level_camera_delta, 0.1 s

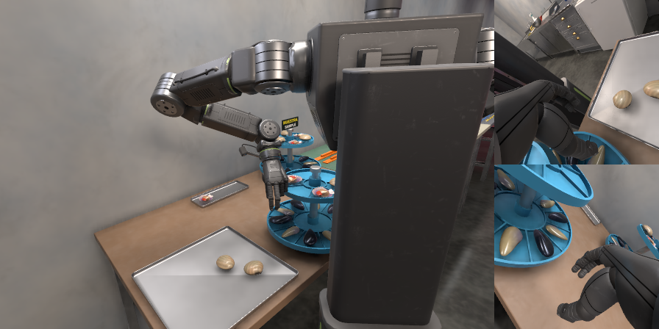R 406 433 888, 0 100 0, -87 0 50, 49, tips 13 9 104, 20 70 105, 5 70 105, -8 34 55, -18 33 50. L 52 383 707, 1 100 -1, -14 1 99, 57, tips 13 -5 105, 20 -74 105, 5 -75 106, -8 -34 56, -18 -33 50. Base. Camera 566, -2 35 94, 100 5 0

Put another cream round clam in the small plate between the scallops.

R500500500500500500501t500500500i500500500m500500500r500500500l500500500 L467548450501507501501t500500500i500500500m500499500r500500500l500500500 B500500500
